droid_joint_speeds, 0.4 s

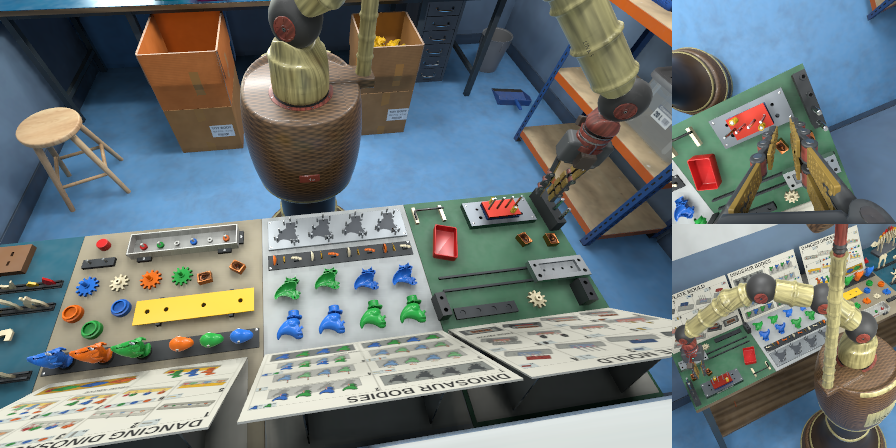R joints -60 44 21 66 1 49 82, 392 626 131, -1 1 -100, 38 92 0, 20. Torso joints 278. Base. Camera 879 -27 800, -56 10 -83, 14 99 2

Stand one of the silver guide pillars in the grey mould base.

[0.01, -0.03, 0.01, 0.03, 0.00, -0.02, -0.01, 0.85, 0.000, 0.002, 0.182, 0.001]
